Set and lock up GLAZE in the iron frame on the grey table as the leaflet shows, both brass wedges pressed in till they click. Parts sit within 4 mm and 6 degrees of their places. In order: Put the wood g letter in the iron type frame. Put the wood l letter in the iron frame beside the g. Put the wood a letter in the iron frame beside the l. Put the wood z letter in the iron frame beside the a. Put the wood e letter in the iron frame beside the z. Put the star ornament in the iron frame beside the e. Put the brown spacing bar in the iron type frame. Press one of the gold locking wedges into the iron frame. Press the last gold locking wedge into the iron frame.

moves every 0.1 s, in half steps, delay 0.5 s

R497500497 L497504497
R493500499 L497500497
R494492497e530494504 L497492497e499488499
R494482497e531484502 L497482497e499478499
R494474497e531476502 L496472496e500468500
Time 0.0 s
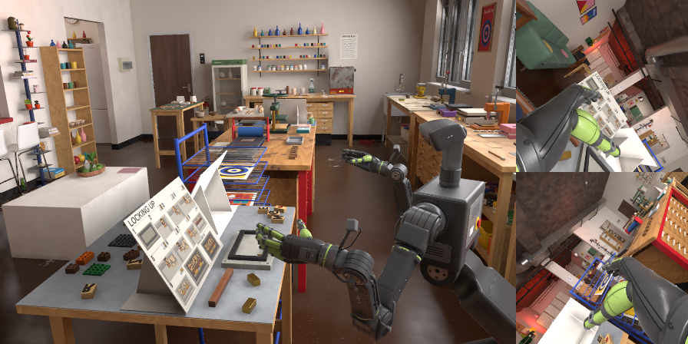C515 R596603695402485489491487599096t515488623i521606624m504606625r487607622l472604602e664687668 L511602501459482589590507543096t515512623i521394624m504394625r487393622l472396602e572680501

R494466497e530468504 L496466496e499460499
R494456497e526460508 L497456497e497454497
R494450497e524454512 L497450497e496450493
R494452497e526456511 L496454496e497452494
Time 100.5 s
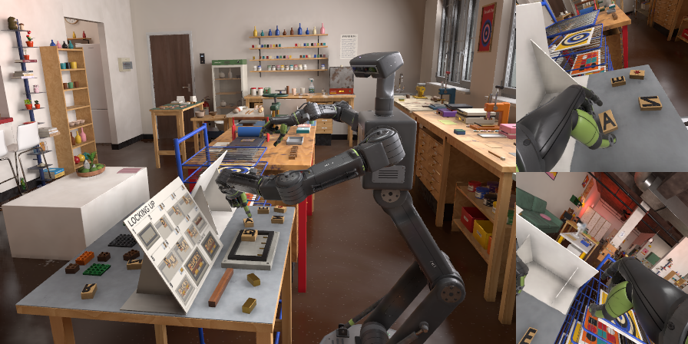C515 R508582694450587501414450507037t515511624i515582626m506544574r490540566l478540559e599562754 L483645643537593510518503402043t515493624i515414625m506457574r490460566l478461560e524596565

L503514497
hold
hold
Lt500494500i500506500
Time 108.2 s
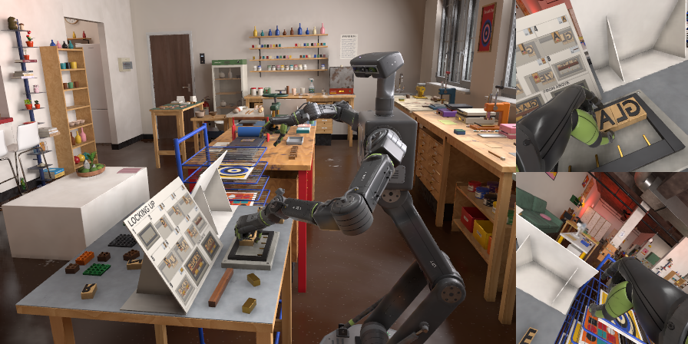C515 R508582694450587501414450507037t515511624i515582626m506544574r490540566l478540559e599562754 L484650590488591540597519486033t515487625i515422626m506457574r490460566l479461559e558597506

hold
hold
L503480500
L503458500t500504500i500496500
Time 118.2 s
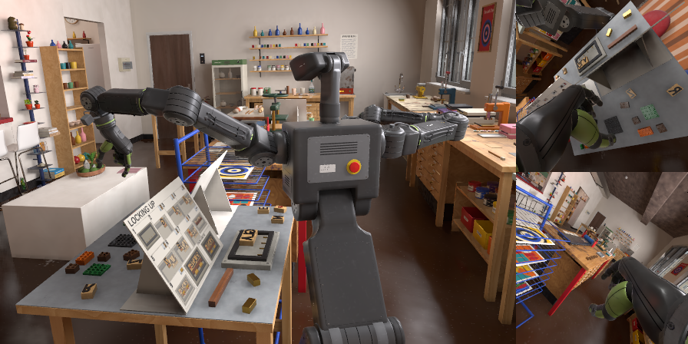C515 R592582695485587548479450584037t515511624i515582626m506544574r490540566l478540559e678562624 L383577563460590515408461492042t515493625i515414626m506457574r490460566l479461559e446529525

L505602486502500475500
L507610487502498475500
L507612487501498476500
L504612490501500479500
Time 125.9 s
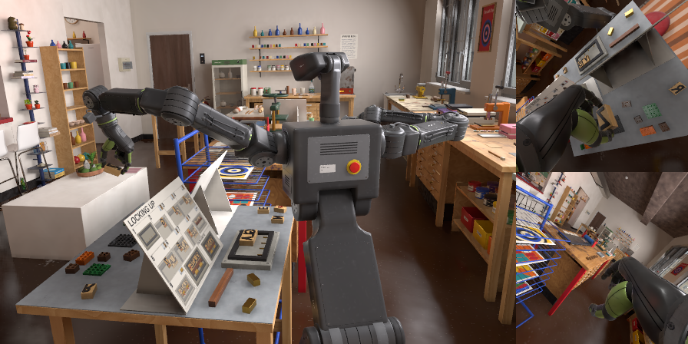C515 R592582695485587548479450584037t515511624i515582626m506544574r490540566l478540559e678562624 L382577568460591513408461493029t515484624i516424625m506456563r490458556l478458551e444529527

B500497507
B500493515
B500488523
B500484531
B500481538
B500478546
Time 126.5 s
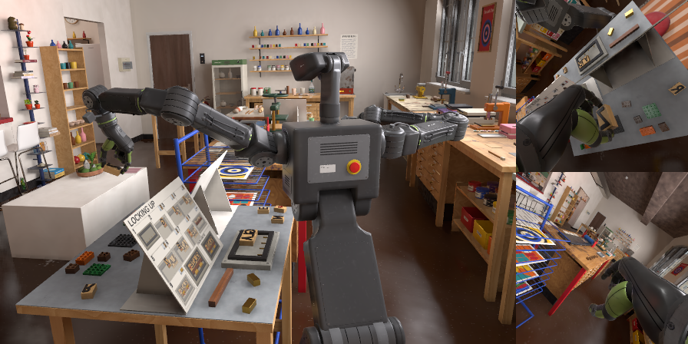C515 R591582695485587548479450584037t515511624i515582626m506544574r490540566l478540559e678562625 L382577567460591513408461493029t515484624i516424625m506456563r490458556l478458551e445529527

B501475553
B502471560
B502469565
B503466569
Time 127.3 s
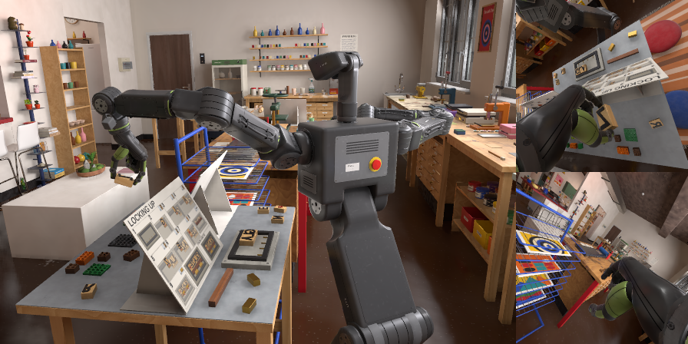C515 R578582704474587543460450577037t515511624i515582626m506544574r490540566l478540559e677561655 L404577531458591504412461472029t515484624i516424625m506456563r490458556l478458551e469529510

B504458583
B503457585
B504459584
B505459582
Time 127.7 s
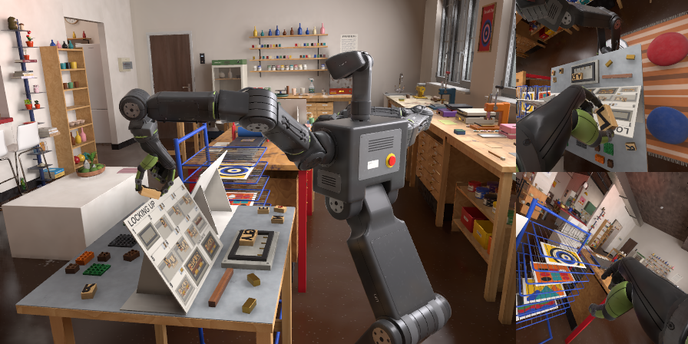C515 R562582710465587536444450566037t515511624i515582626m506544574r490540566l478540559e669561684 L431577502458591494421461453029t515484624i516424625m506456563r490458556l478458551e497530497

B504460581
L514490494 B503462579
B502463576
B501463571
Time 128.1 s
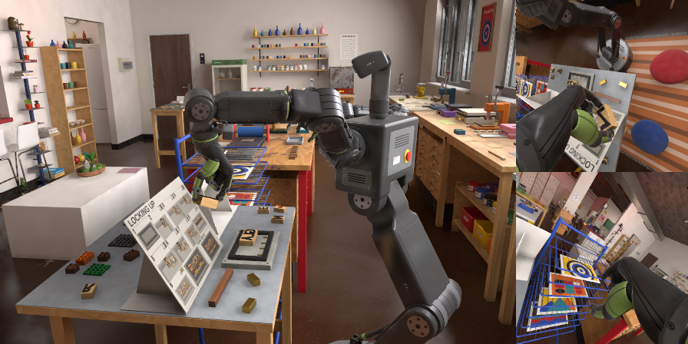C515 R545582713457586526430450550037t515511624i515582626m506544574r490540566l478540559e649560716 L471576480461591484435460435029t515484624i516424625m506456563r490458556l478458551e530531491

B501465567
B502468562
B503472556
L492502500 B502476550
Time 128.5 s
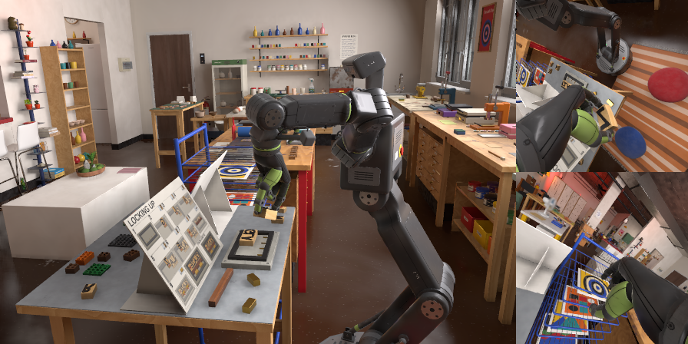C515 R524583710453587515419450531037t515511624i515582626m506544574r490540566l478540559e629561739 L507578466467591475453461421029t515484624i516424625m506456563r490458556l478458551e568530493

B501479544
B501481537
B501484530
B501488522
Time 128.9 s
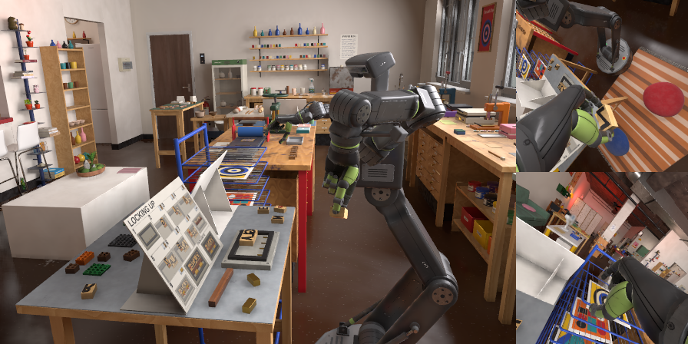C515 R513582705450586506415450515037t515511624i515582626m506544574r490540566l478540559e609561755 L545577462471591469470461413029t515484624i516424625m506456563r490458556l478458551e599529502

B500493513
B500497506
hold
hold
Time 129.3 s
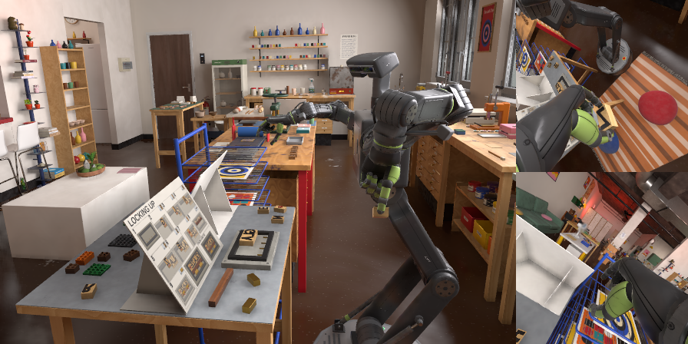C515 R504583701450587499413450504037t515511624i515582626m506544574r490540566l478540559e594562763 L566577464476591466480461410029t515484624i516424625m506456563r490458556l478458551e617528511

hold
hold
hold
hold
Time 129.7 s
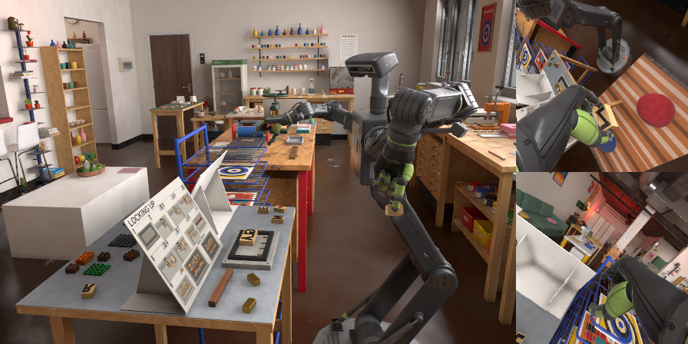C515 R502583700450587498413450501037t515511624i515582626m506544574r490540566l478540559e588562766 L572577465477591465484461410029t515484624i516424625m506456563r490458556l478458551e623528515

hold
hold
L497498503
L485504504500502503500
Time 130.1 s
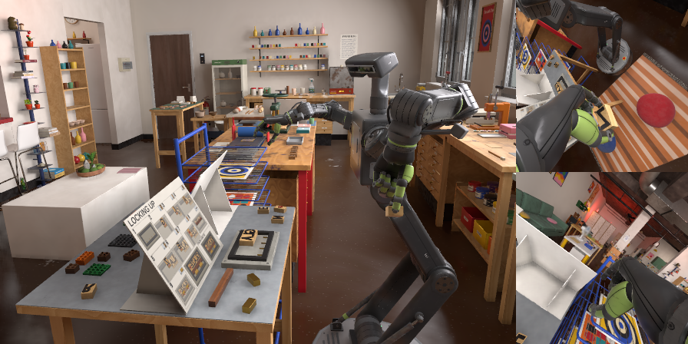C515 R501583699450587498413450501037t515511624i515582626m506544574r490540566l478540559e588562765 L572577465477591465483461409029t515484624i516424625m506456563r490458556l478458551e623528515

L458514506503504508500
L424526510507506515500e467518479
L391538517510508524500e454526472
L360544529513508532500e449536470
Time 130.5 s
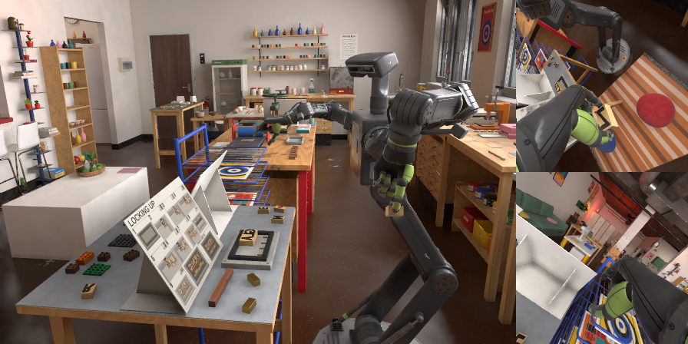C515 R501583699450587498413450501037t515511624i515582626m506544574r490540566l478540559e588562765 L572577465477591465483461409029t515484624i516424625m506456563r490458556l478458551e623528515

L332546546519504541500e443550467
L314540565522498549500e446562467
L317530576522492555500e456558474
L343514576521488553500
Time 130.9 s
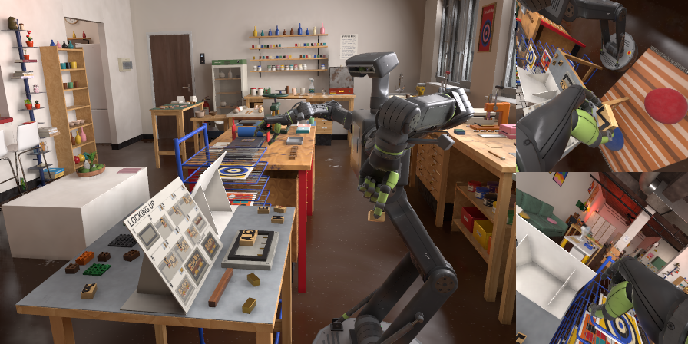C515 R502582699450587498413450501037t515511624i515582626m506544574r490540566l478540559e588562766 L560582466468590469484463409029t515484624i516424625m506456563r490458556l478458551e619530512

L371502573518486548500
L389496568516484544500
L406492562512484539500
L420492556510486535500e487522496
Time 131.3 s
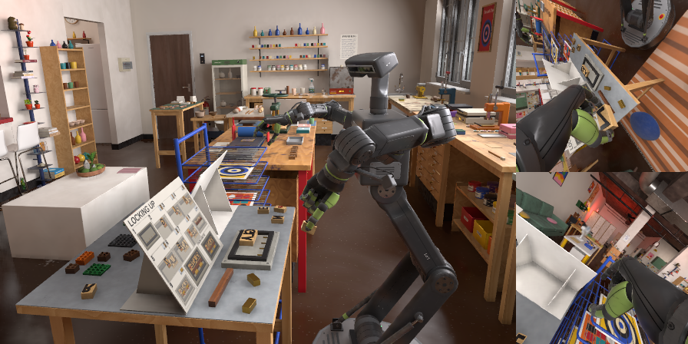C515 R501583699450587498413450501037t515511624i515582626m506544574r490540566l478540559e588562766 L522591477442579482493472404029t515484624i516424625m506456563r490458556l478458551e607541505

L436490546508486530500
L447492540506488525500
L461490535505490521500
L473492524502492516500
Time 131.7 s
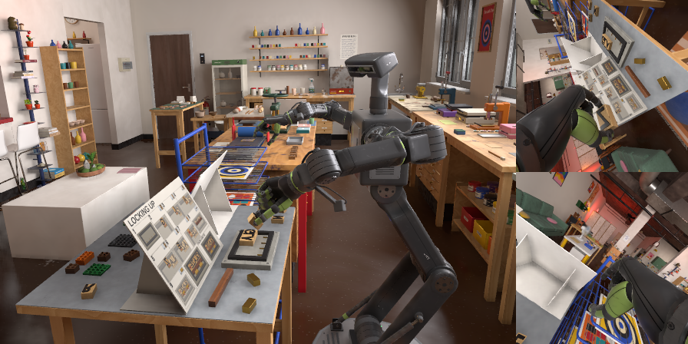C515 R501583699450587498413450501037t515511624i515582626m506544574r490540566l478540559e588562766 L494592492421558483511486402029t515484624i516424625m506456563r490458556l478458551e601551502

L486494514500496508500
hold
hold
hold
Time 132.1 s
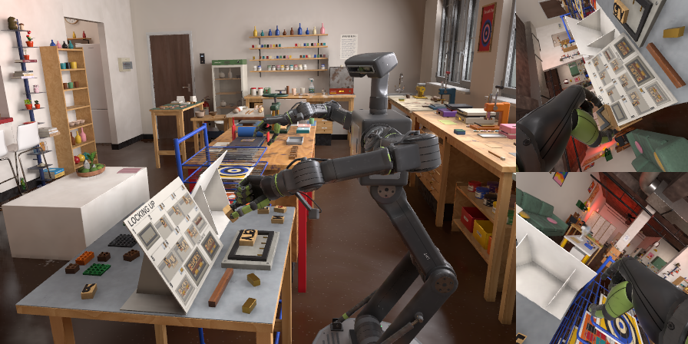C515 R501583699450587498413450501037t515511624i515582626m506544574r490540566l478540559e588562766 L479591501412543478522494403029t515484624i516424625m506456563r490458556l478458551e598555501

hold
hold
L503496503
L501492504
L502490507
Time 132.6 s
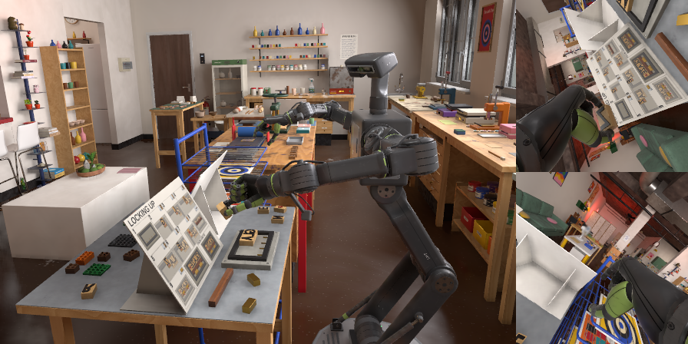C515 R501583699450587498413450501037t515511624i515582626m506544574r490540566l478540559e588562765 L476590503411538476525496403029t515484624i516424625m506456563r490458556l478458551e597558501

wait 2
L510506515504494499500
L522516532510486493500
L536528555517478486500
L546536573522472483500
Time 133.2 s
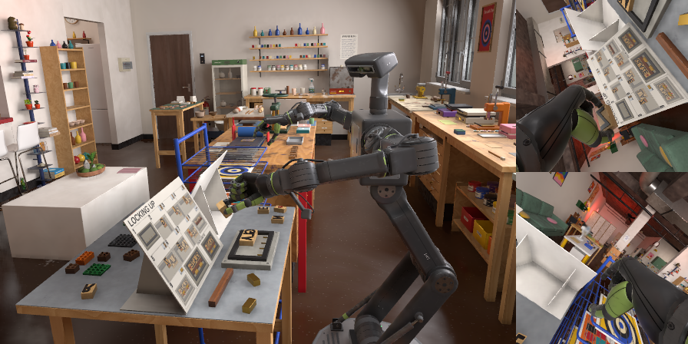C515 R501583699450587498413450501037t515511624i515582626m506544574r490540566l478540559e588562766 L476589504411538476525496403029t515484624i516424625m506456563r490458556l478458551e597557501

L555546587528466480500
L557552594531462477500
L550556598531460474500
L540558597531460474500
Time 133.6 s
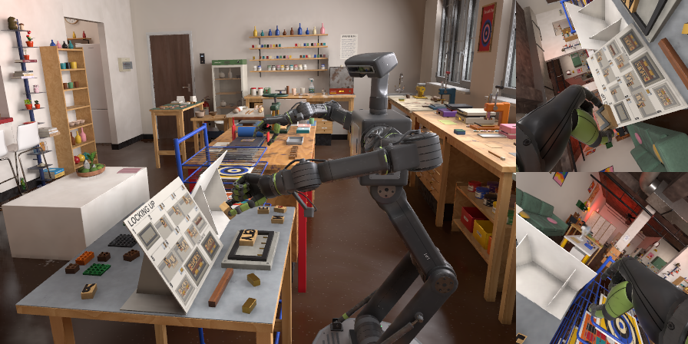C515 R501583699450587498413450501037t515511624i515582626m506544574r490540566l478540559e588562766 L479592508414543472531500405029t515484624i516424625m506456563r490458556l478458551e599555501

L525558592528464477500e436502502
L514556583525466480500e433546491
L507550571522472483500
L504540554520478486500
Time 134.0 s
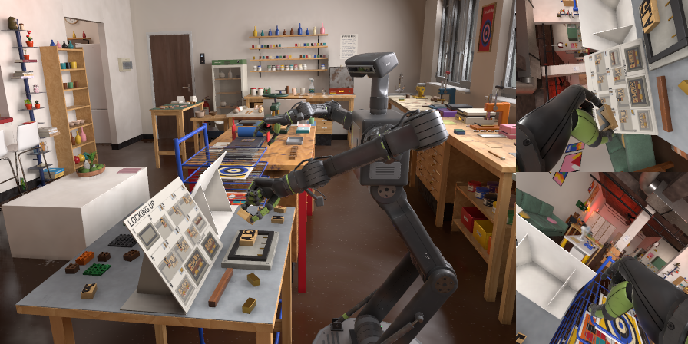C515 R501583699450587498413450501037t515511624i515582626m506544574r490540566l478540559e588562765 L491603526432563462556512418029t515484624i516424625m506456563r490458556l478458551e601542504

L498528542514482488500e449530504
L496526541513482490500e432492521
L492528545514482491500e419468538
L483542564520478488500e388458564
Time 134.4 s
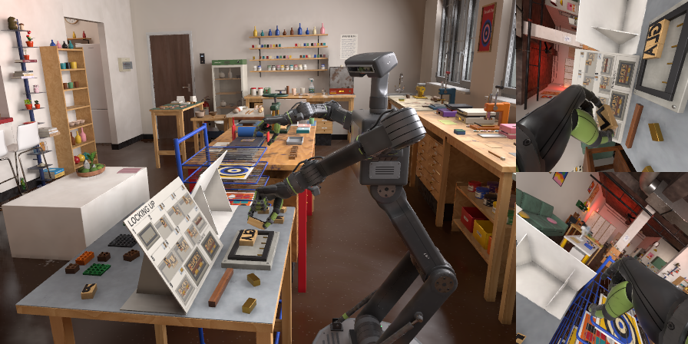C515 R501583700450587498413450501037t515511624i515582626m506544574r490540566l478540559e588562766 L496617546454580462578515439029t515484624i516424625m506456563r490458556l478458551e588541506

L476560582525470483500e368476584
L474564589527468478500e378504585
L479558580525470480500
L485542561518476487500
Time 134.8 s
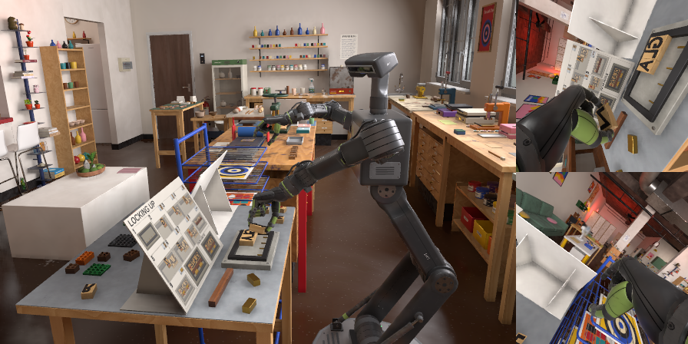C515 R501582699450587498413450501037t515511624i515582626m506544574r490540566l478540559e588562765 L496624555467588465587514453029t515484624i516424625m506456563r490458556l478458551e575548507

L493528538513484493500
L499512518508492497500
hold
hold
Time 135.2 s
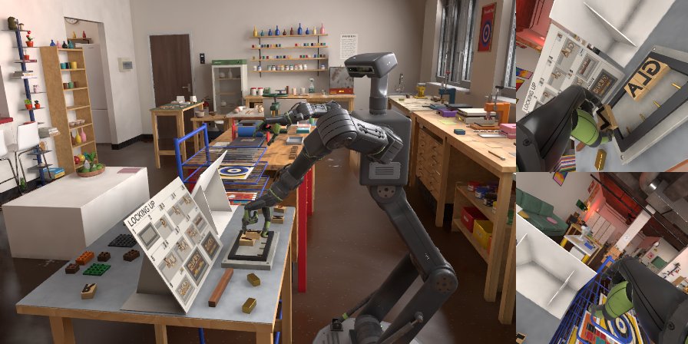C515 R501583700450587498413450501037t515511624i515582626m506544574r490540566l478540559e588562765 L491638573487596476596507475029t515484624i516424625m506456563r490458556l478458551e550543522

hold
hold
hold
L500498497
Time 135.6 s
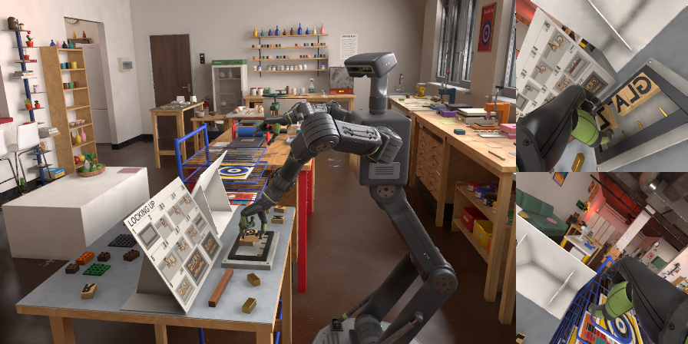C515 R501583700450587498413450501037t515511624i515582626m506544574r490540566l478540559e588562766 L490643581494598484599503485029t515484624i516424625m506456563r490458556l478458551e541547531

hold
L501498496
hold
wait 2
L506490491
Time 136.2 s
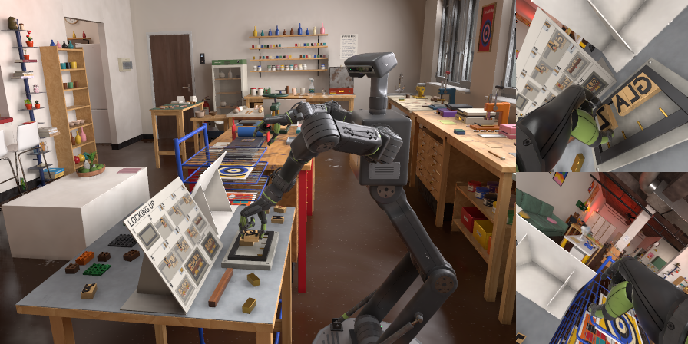C515 R501583700450587498413450501037t515511624i515582626m506544574r490540566l478540559e588562766 L489643581494598484599504485029t515484624i516424625m506456563r490458556l478458551e541547530

L510478481
L515464470
L516454460
L519450457
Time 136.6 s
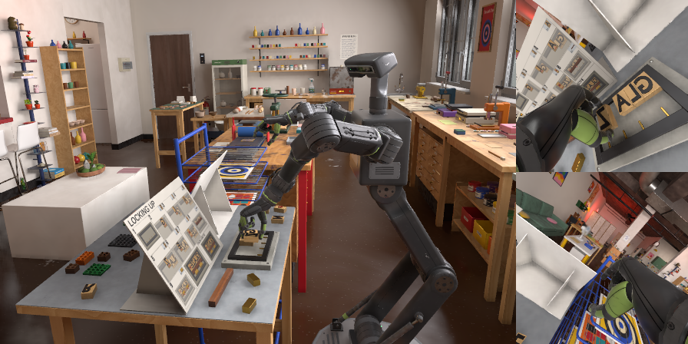C515 R501583700450587498413450501037t515511624i515582626m506544574r490540566l478540559e588562766 L489643580494598484599504485029t515484624i516424625m506456563r490458556l478458551e541547530

L519452457
L515464467
L510476479
L505486489
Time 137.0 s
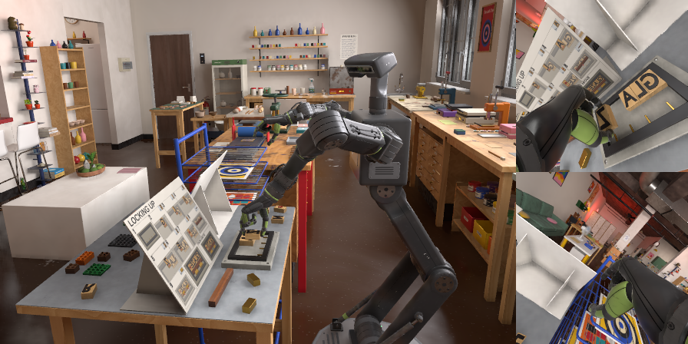C515 R501583700450587498413450501037t515511624i515582626m506544574r490540566l478540559e588562766 L491638575494598484599504485029t515484624i516424625m506456563r490458556l478458551e545544526

hold
hold
hold
hold
